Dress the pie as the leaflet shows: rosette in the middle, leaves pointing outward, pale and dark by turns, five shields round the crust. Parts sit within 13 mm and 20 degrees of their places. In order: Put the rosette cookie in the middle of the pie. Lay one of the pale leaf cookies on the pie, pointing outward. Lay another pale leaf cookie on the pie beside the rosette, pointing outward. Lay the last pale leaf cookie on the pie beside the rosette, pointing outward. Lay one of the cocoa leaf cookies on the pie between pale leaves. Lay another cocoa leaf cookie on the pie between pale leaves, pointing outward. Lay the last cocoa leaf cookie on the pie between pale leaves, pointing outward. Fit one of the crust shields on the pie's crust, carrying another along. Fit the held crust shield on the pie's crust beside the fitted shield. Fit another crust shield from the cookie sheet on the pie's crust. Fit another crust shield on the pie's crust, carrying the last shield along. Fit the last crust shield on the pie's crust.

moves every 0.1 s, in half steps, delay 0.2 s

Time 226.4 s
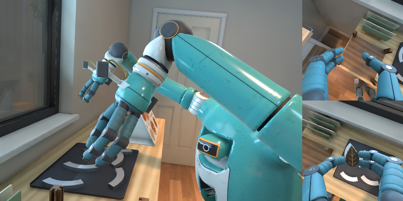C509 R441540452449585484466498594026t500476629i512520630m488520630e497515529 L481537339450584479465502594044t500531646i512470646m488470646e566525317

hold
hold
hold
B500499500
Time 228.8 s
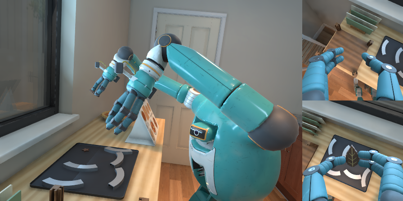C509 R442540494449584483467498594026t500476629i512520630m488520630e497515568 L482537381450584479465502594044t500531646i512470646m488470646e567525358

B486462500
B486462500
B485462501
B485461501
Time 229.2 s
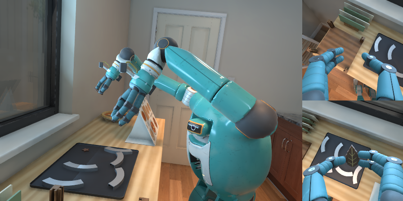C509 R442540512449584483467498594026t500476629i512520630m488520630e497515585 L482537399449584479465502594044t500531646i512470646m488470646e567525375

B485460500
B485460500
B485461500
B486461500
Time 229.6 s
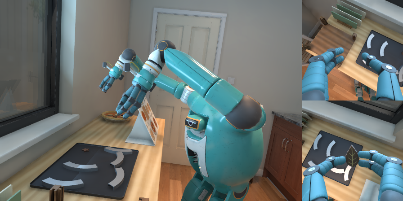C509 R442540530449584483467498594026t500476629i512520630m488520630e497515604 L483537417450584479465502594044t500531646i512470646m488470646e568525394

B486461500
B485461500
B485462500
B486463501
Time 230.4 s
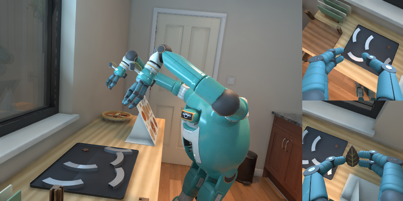C509 R443540566449584483467499594026t500476629i512520630m488520630e497515640 L483537453450584479464502593044t500531646i512470646m488470646e568525430

B488468500
B489470500
B489472500
B490473500
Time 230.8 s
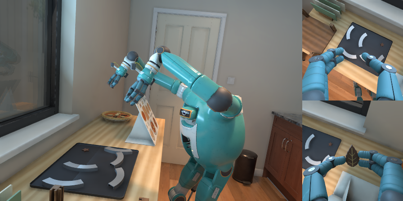C509 R443540582449584483467499594026t500476629i512520630m488520630e498515656 L483537469450584479464502593044t500531646i512470646m488470646e569525446

B491475500
B491477500
B492479500
B493481501
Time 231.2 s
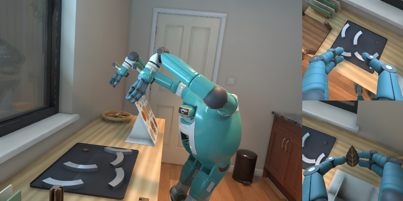C509 R443540594449584483467499594026t500476629i512520630m488520630e498515669 L483537481450584479464502593044t500531646i512470646m488470646e569525459

B494483501
B494485500
B495487500
B496490500
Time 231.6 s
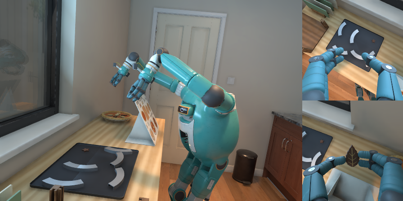C509 R443540603449584483466499594026t500476629i512520630m488520630e498515678 L484537490450584479464502593044t500531646i512470646m488470646e569525468

B497492500
B498495500
B499497500
hold
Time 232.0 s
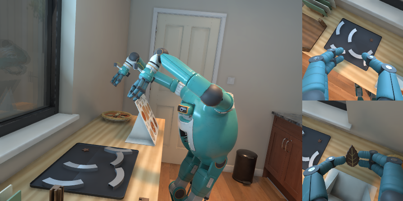C509 R443540607449584483466499594026t500476629i512520630m488520630e498515683 L484537495450584479464502593044t500531646i512470646m488470646e569525473

hold
R495502536500508494500
R489504574498516490500
R487506594498518487500
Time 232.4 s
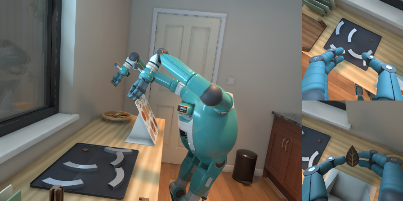C509 R443541608449584483467499594026t500476629i512520630m488520630e498515684 L484537495450584479464502593044t500531646i512470646m488470646e569525474

R486512598498520487500
R485516600499522486500
R486520598499522486500
R486524595498520487500
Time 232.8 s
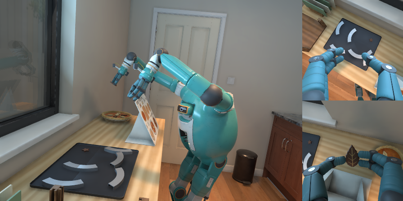C509 R440543629455589489482503598026t500476629i512520630m488520630e503517694 L484537495450584479464502593044t500531646i512470646m488470646e569525474

R485528597501520487500
R486532595499520486500
R487536594498522487500
R486540593498522487500
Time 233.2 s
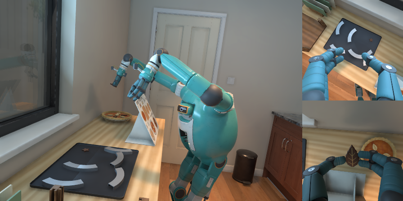C509 R437547648462592494496504600026t500476629i512520630m488520630e508518703 L484537495450584479464502593044t500531646i512470646m488470646e569525474

R487544588499520486500
R487550586501520487500e513504515
R487554583499522489500
R487560580498522487500
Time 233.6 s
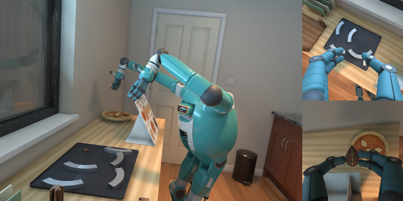C509 R435556669472596498512505599026t500476629i512520630m488520630e512521708 L484537495450584479464502593044t500531646i512470646m488470646e569525474

R488570576499520486500
R489574568499520486500
R490578561498522487500
R491584554499520489500
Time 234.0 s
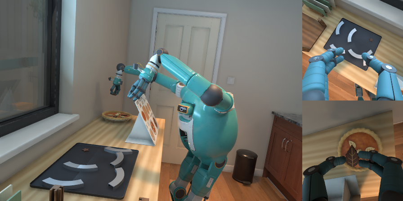C509 R432572689483598501530504595026t500476629i512520630m488520630e513524710 L484537495450584479464502593044t500531646i512470646m488470646e569525474

R492588544499520489500
R493594534499520486500
R494594524499520486500
R495584514499518489500
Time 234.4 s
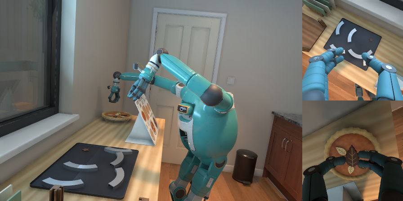C509 R430591700493600502546501589026t500476629i512520630m488520630e509530708 L484537495450584479464502593044t500531646i512470646m488470646e569525474

R499566507500514494500
R500536503500508497500
hold
hold
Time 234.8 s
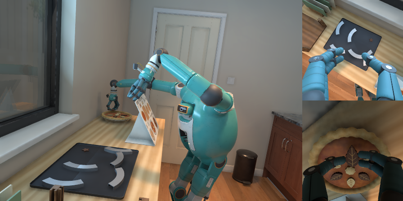C509 R430607703501600502555498583026t500476629i512520630m488520630e504540703 L484537495450584479464502593044t500531646i512470646m488470646e569525474

R500500500
R500502497
R502506491
R506510484
R506516487t500503500i500497500m500496498
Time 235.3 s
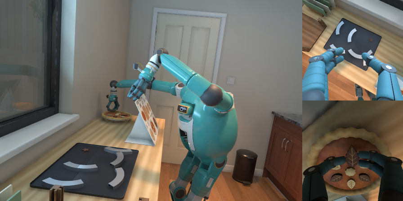C509 R430608703501600502556498583026t500476629i512520630m488520630e503541702 L484537495450584479464502593044t500531646i512470646m488470646e569525474

R504522493
R501520496
R500516497
R499514499
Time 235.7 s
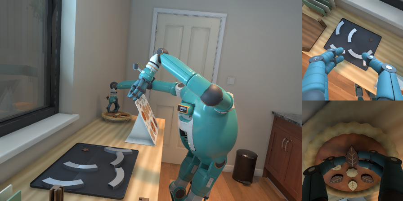C509 R431611701501600502556498583026t500476629i512519631m488520630e504541703 L484537495450584479464502593044t500531646i512470646m488470646e569525474

R500512500
hold
hold
hold
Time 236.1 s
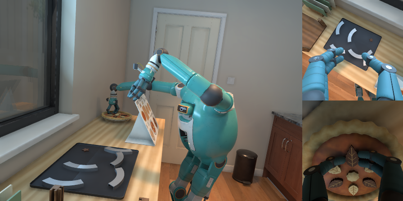C509 R431615700501600502556498583026t500476630i512519631m488520630e504543702 L484537495450584479464502593044t500531646i512470646m488470646e569525474

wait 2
Rt500502499i500499499m500498499
R499502501t500501500i500499500m500499500
Rt500498500i500502500m500502500
R500498500t500497500i500503500m500503500
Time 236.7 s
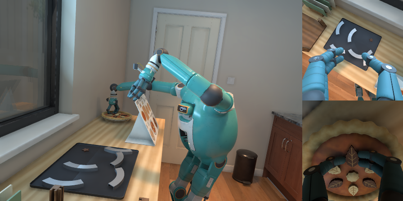C509 R431615700501600502556498583026t500476629i512519631m488520630e504543703 L484537495450584479464502593044t500531646i512470646m488470646e569525474

R500486500t500495501i500504500m500504500
R500472500501502501500t500494500i500508500m500507500
R500458497t500497500
R501444496502500504500
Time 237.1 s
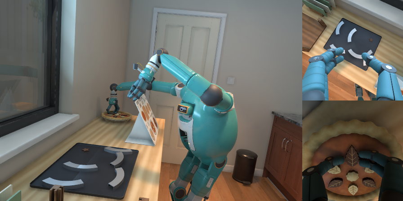C509 R431614700501600502556498583032t500473630i512522631m488522630e504542703 L484537495450584479464502593044t500531646i512470646m488470646e569525474

R501424493503500508500
R504408487503500511500
R505400480502500513500
R506398473502500513500
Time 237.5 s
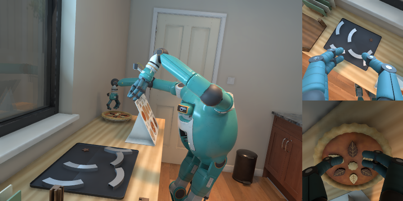C509 R431602699497600504557498582041t500470630i512529631m488528630e507536706 L484537495450584479464502593044t500531646i512470646m488470646e569525474

R505400464503500511500e514456505
R507404457503500511500
R508410447502500513500
R509412440503502514500
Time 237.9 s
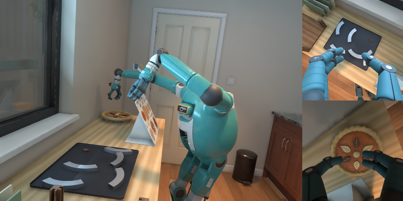C509 R432579694487599506557502582042t500470630i512529631m488528630e511526709 L484537495450584479464502593044t500531646i512470646m488470646e569525474

R510422430505502513500
R509430422503500511500
R509438416502500513500
R512446410502500513500
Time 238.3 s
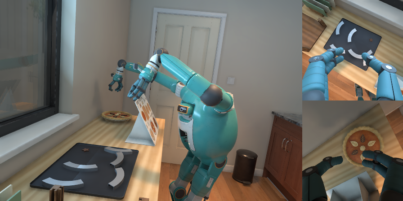C509 R433560680477597509557506582042t500470630i512529631m488528630e512521707 L484537495450584479464502593044t500531646i512470646m488470646e569525474

R513454406503500511500
R512462400505500513500
R512470398503500514500
R512476398502500513500e474482449
